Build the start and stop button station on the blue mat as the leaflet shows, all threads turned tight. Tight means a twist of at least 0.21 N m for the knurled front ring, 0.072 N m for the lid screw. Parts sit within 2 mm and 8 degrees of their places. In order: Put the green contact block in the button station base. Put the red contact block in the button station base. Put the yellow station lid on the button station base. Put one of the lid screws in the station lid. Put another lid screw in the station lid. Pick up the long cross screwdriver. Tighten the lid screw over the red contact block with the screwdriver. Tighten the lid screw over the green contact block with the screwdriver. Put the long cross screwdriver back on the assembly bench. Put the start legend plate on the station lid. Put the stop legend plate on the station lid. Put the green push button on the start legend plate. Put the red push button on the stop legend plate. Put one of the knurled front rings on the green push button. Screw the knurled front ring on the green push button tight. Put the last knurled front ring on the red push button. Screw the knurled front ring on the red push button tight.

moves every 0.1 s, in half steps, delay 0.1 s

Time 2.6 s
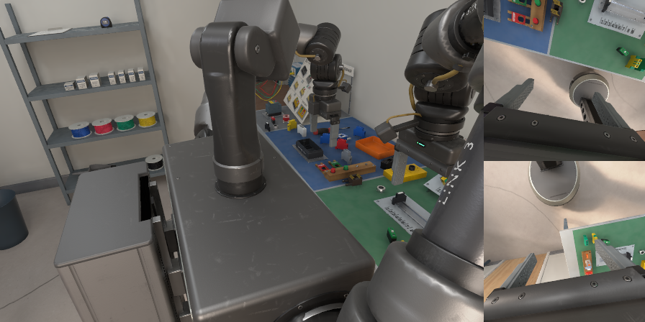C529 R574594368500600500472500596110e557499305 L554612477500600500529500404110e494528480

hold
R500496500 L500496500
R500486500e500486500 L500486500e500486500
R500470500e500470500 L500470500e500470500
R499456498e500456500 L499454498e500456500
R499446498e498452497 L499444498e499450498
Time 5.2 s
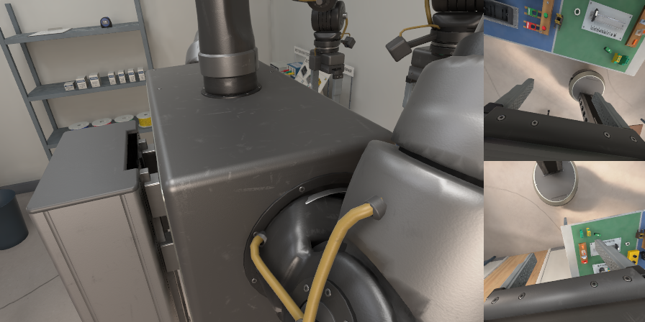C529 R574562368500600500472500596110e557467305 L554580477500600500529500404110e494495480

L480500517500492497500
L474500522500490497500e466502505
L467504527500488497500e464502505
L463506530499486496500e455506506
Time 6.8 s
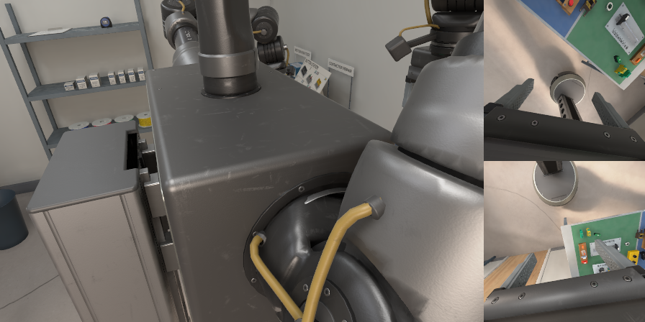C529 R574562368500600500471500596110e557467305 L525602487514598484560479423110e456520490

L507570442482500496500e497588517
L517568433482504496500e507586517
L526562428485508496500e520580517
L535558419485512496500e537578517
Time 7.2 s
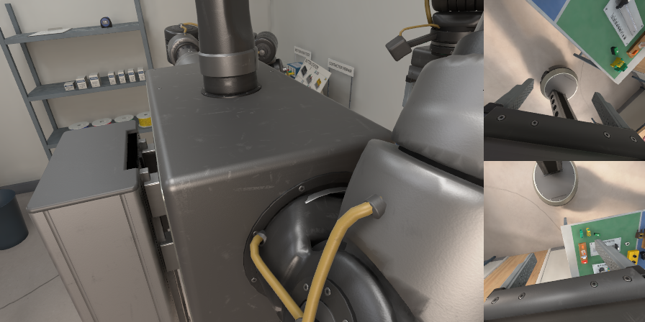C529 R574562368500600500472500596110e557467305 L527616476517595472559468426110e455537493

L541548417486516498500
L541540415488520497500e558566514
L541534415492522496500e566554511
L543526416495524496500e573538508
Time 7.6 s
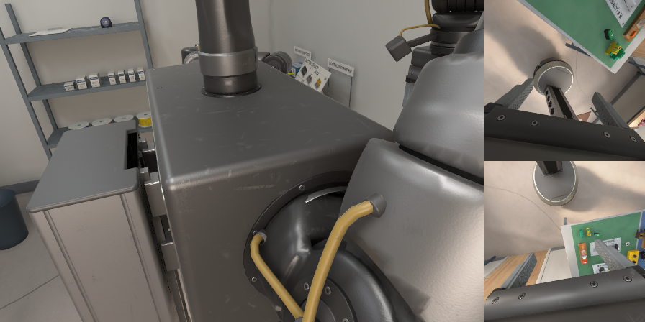C529 R574561368500600500472500596110e557467305 L535626459515591462550460423110e464552496

L540518423499526498500e582524507
L536512431504526499500e582510504
L531508437507526500500e587502500
L526504448509526498500e580490498
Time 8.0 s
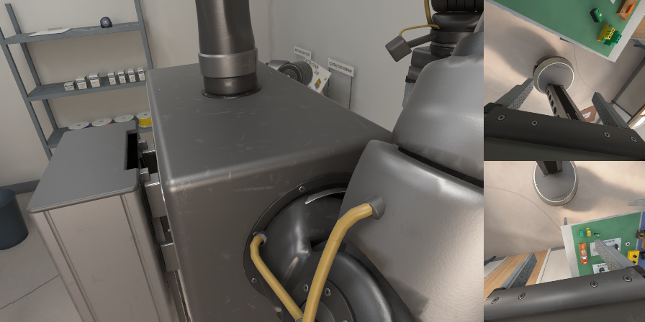C529 R574562368500600500472500596110e557467305 L543629445509591461535460415110e479558497

L522500456512526499500e581480495
L519498469514524499500e574470492
L516494478517522500500e574466490
L513492488517522500500e566456488
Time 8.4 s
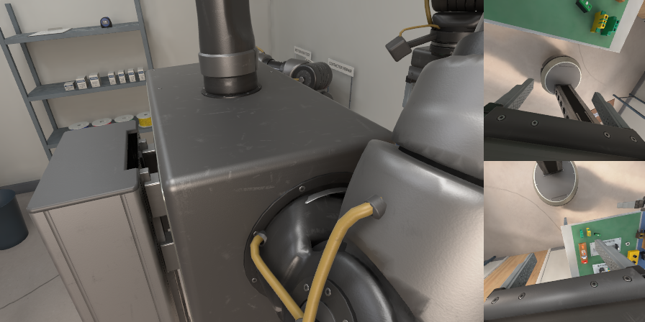C529 R574561368500600500472500596110e557467305 L547629437503594467519467408110e496555496

L509492496519520499500e558452487
L508490504520518500500e555450484
L506488508520514500500e548448484
L505488514520512500500e539452486
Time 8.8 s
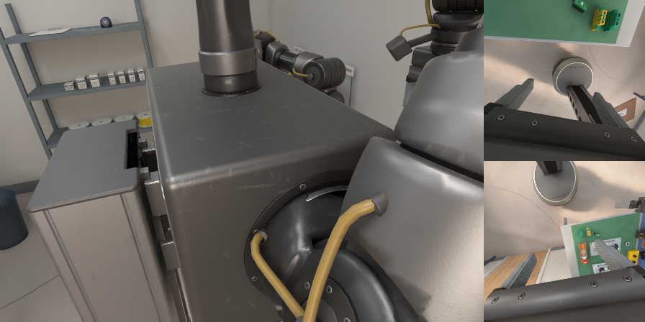C529 R574562368500600500472500596110e557467305 L549628436500598480507480402110e508546494

L505486516519512499500e533454483
L503486518517510500500e528456484
L503486518514508499500e520460487
L502488516513506500500e519464486
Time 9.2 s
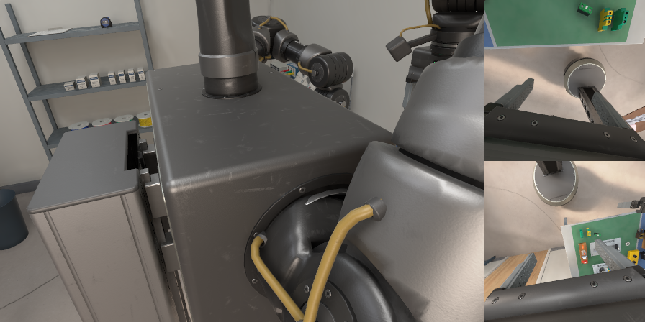C529 R574562368500600500472500596110e557467305 L550625440500600492499492400110e515536490

L501490514512504499500e513472490
L500492513510504500500e510478493
L502494509e505484496
L501498504503502500500
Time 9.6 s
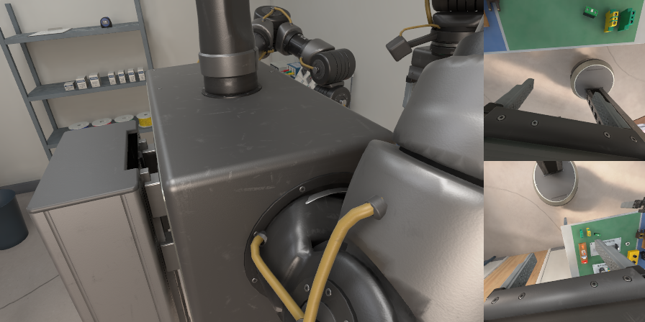C529 R574562368500600500472500596110e557467305 L550623442500600499496499400110e517531488

L501498502
hold
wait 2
B500500502
B500500508
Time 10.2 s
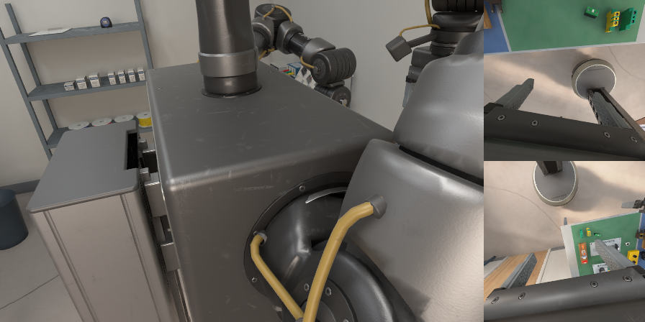C529 R574562368500600500472500596110e557467305 L550623443500600500496500400110e518529488

B501500516
B501500525
R498500504 L497500502 B501500532
B501500539
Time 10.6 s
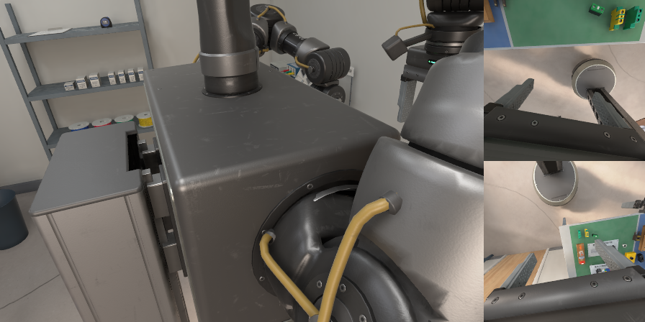C529 R573562371500600500468500595110e559467308 L546623445500600500500500400110e512529489

B502500546
B502500552
B502500558
L498500501500498500500 B502500564
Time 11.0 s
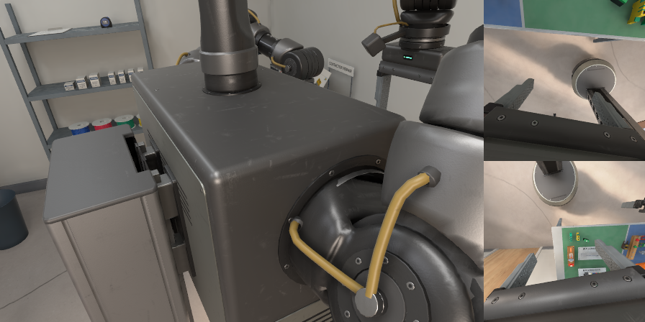C529 R568562383500600500456500590110e562467319 L532623453500600500513500401110e492529492

L497500500 B502500569
B502500573
B502500577
B503500582
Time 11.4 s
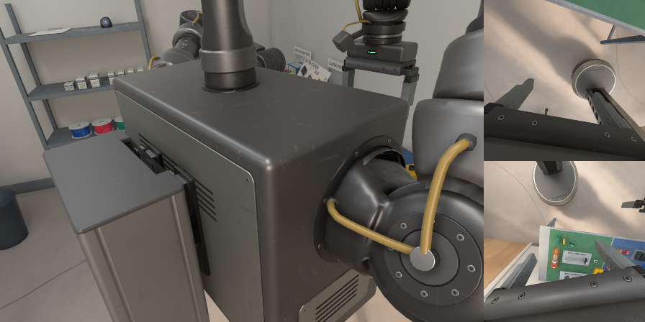C529 R557562400500600500439500579110e565467335 L508623461500600500533500405110e462530491

B503500583
R498498501 B503500586
B503500586
L497500500 B503500586
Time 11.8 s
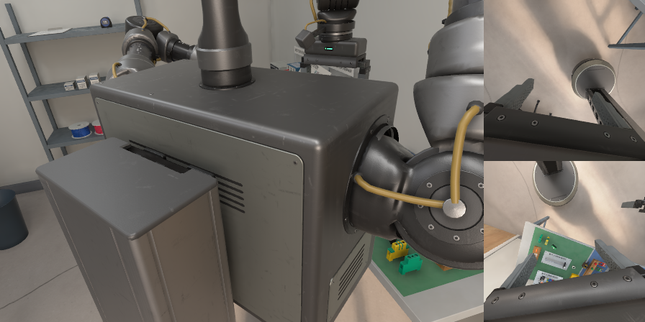C529 R541562416500600500422500562110e563467356 L478623464500600500555500416110e426530482

R500500497 B503500587
B503500586
B503500584
B502500581
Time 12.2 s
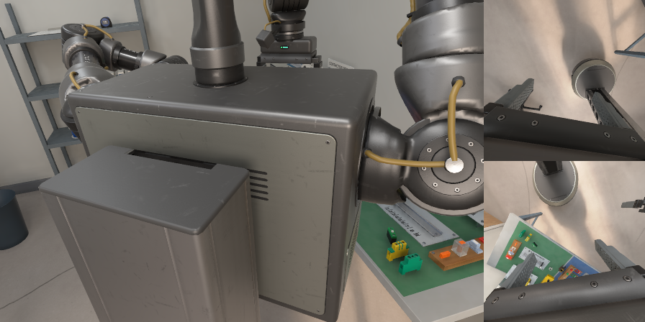C529 R519562429500600500409500540110e557467376 L447623459500600500574500433110e392530463

B502500578
L502498499 B502500574
B503500570
B503500565
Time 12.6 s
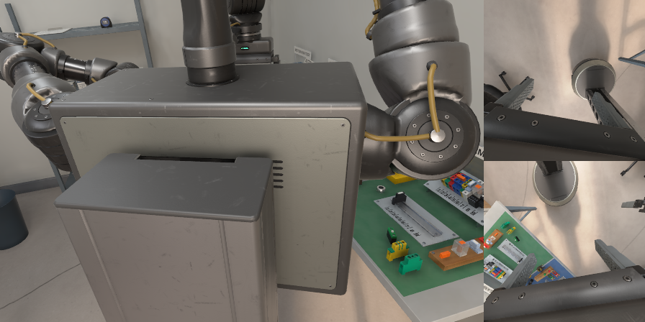C529 R498562435500600500402500518110e546467392 L420623448500600500587500451110e366530439

B502500560
B502500554
L502500499 B502500548
B502500541
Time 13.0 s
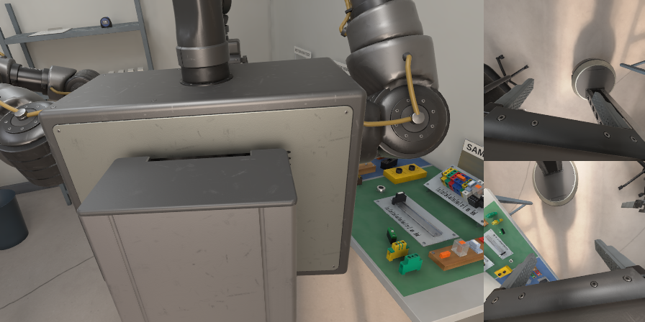C529 R481562436500600500400500500110e536467403 L402623435500600500595500468110e350530417

R503500500 B501500533
B501500526
L504498502 B500500518
R504500499 B500500510
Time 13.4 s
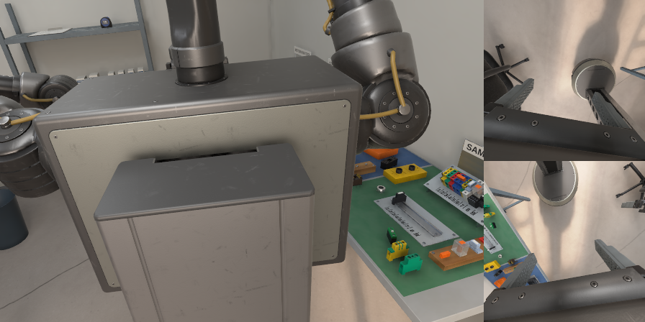C529 R471562436500600500400500490110e529467408 L393623426500600500597500478110e343530403

B501500503
B505500500
B510500500
B516500500
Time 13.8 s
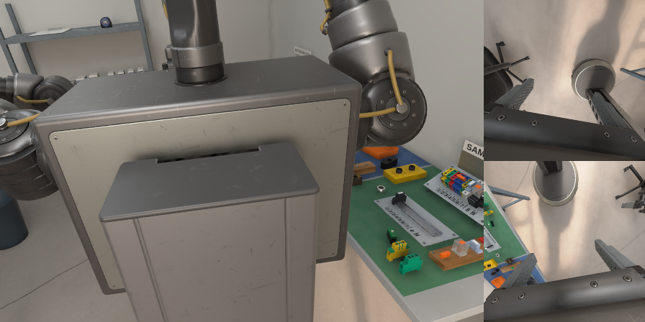C529 R470561436500600500401500488110e528467409 L392623425500600500598500479110e342530402

L499502506500502500500 B522500500
B528500501
B534500501
B539500501
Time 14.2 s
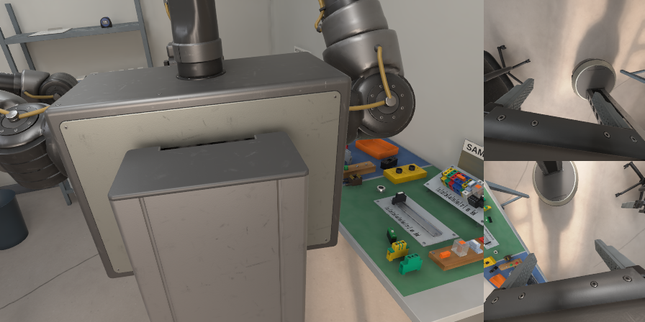C529 R469561444500600500401500488110e527467418 L391623434500600500598500478110e341530410

B544500501
B548500501
R500500503 B554500501
B557500501
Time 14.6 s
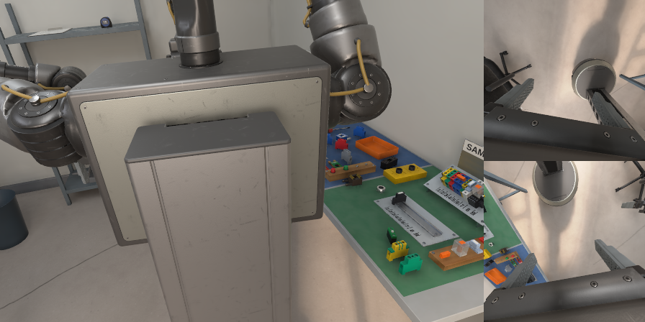C529 R466561462500600500401500488110e525467436 L388623452500600500598500479110e338530428

B561500501
B565501501
B568501501
B571500500
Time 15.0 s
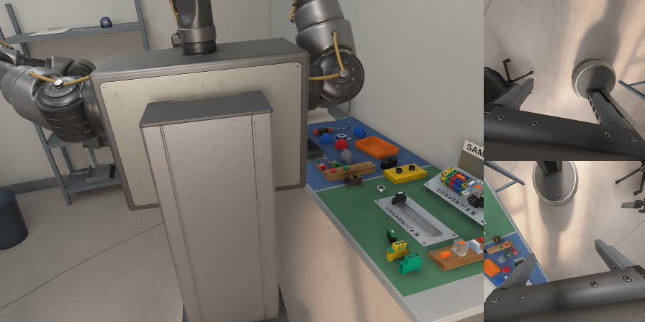C529 R463561488500600500401500488110e522467461 L385623477500600500598500479110e335530453

B572500498
B573500500
B576500501
B576500501
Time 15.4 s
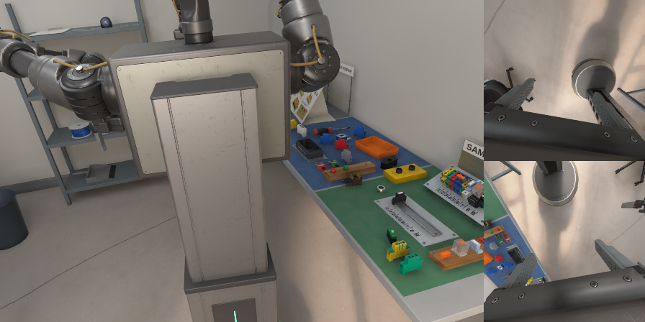C529 R459561518500600500401500488110e518467492 L381623507500600500598500479110e331530483

B577500501
B576500501
B576500501
B574500501
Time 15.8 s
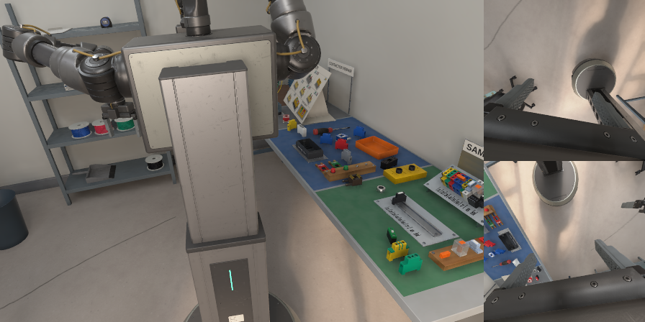C529 R455562550500600500401500487110e514467524 L377623539500600500598500479110e327530515

B573500501
B570500501
B567500501
B565500501
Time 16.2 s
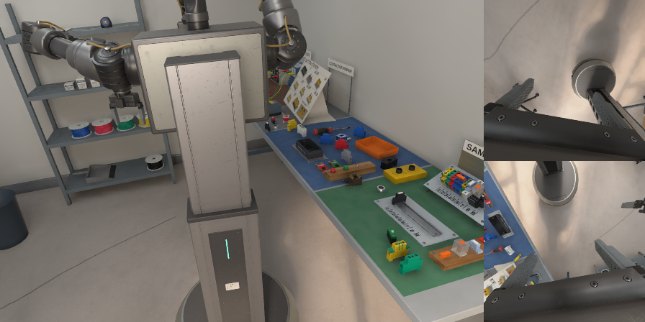C529 R451562581500600500401500487110e510467554 L373623570500600500598500480110e323530545

B561500501
B556500500
B553500500
B548500500
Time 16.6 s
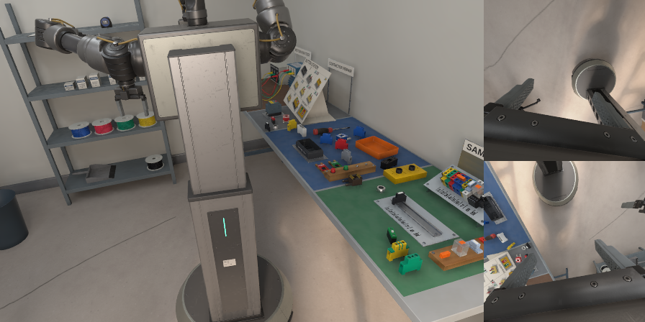C529 R447562607500600500401500487110e506467580 L369623595500600500598500480110e320530570

B544500501
B539500501
L500500497 B533500501
B527500500
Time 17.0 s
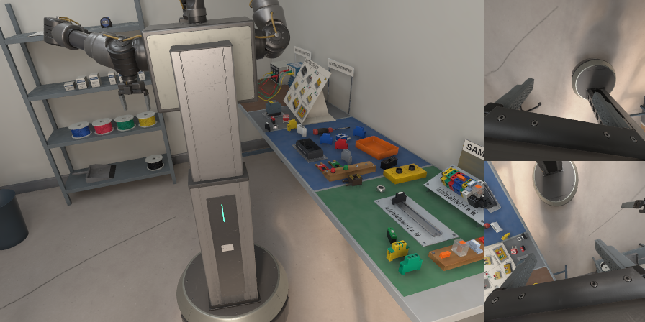C529 R445562625500600500401500487110e504467599 L367623614500600500598500480110e317530589

B521500500
B515500500
B509500500
hold
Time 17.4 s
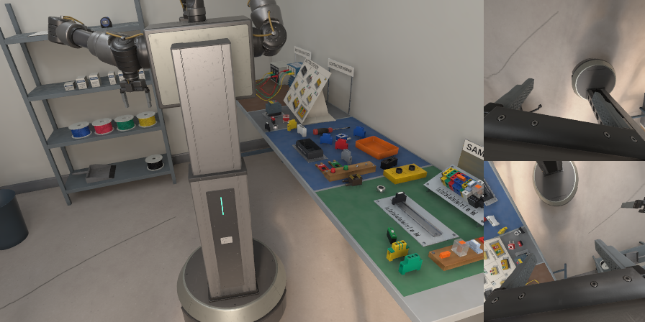C529 R443562635500600500401500487110e503467609 L366623623500600500598500480110e316530598

B501500495
B500500489
B501500480
B502500473
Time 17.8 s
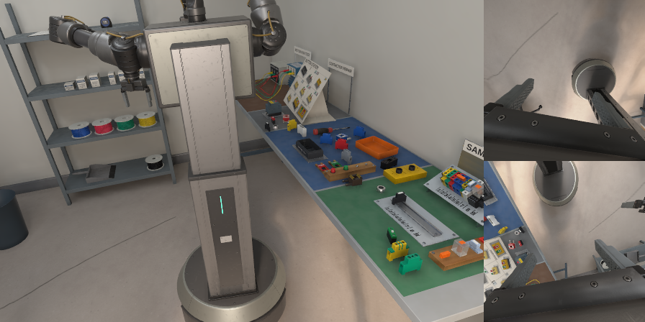C529 R444561636500600500401500488110e503467609 L366623625500600500598500479110e317530601

L502500503 B503500465
L502500503 B503500459
R503500500 B503500453
L503498500 B503500447
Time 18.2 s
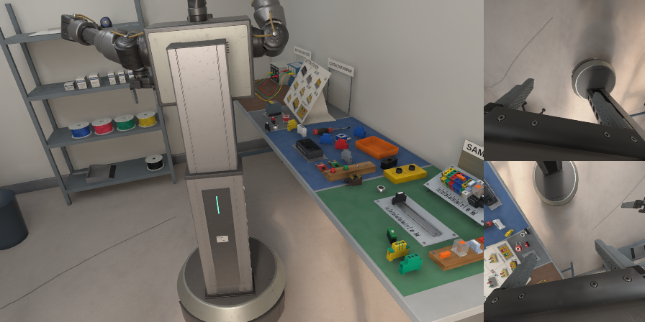C529 R453562638500600500400500498110e510467606 L375623635500600500595500470110e323530616

B503500440
B504500435
B505500431
R503500500 B505500427
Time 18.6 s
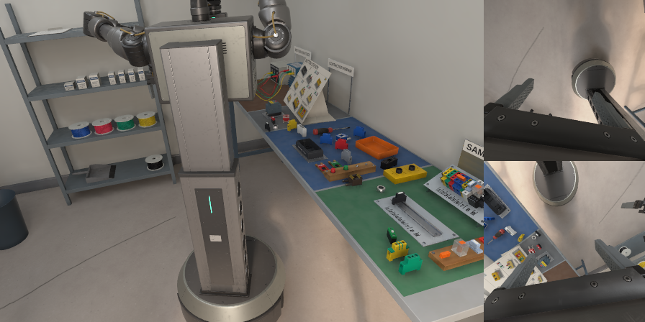C529 R470561639500600500401500515110e520467598 L392623650500600500589500454110e338530640

B505500422
L502500499 B505500418
B505500416
B505500414
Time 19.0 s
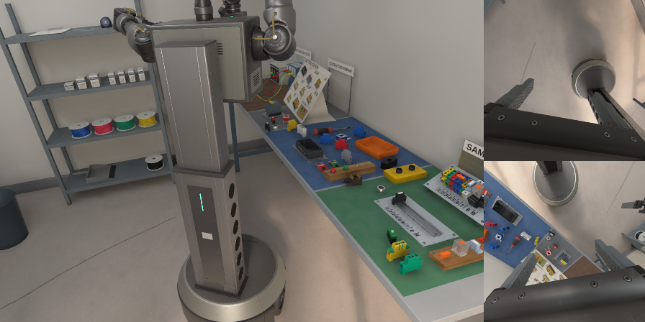C529 R492562637500600500407500536110e531467586 L418623665500600500576500435110e363530667

R502500499 B506500413
B506500413
B506500412
B505500414
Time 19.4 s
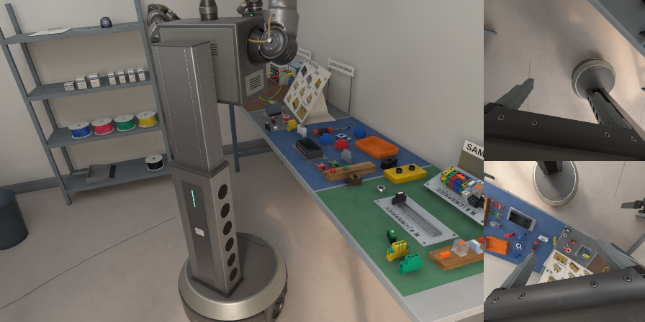C529 R515562628500600500419500559110e540467569 L451623674500600500557500418110e398530690

B505500415
B505500417
B505500421
B505500424
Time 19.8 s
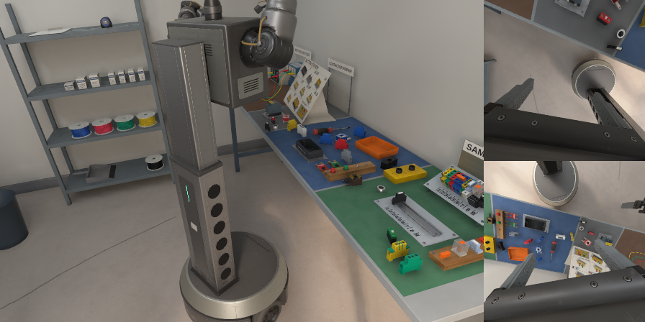C529 R535562614500600500436500577110e545467551 L484623674500600500536500407110e436530703

B505500427
B505500434
B504500438
B504500444
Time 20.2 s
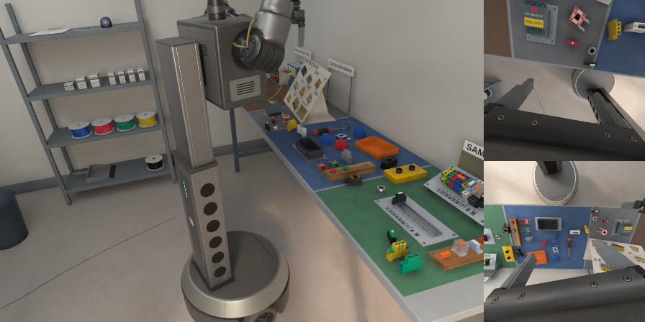C529 R549562599500600500453500588110e545467535 L512623668500600500515500401110e471530706

L497498500 B503500450
B503500458
R498500501 B503500464
B502500471
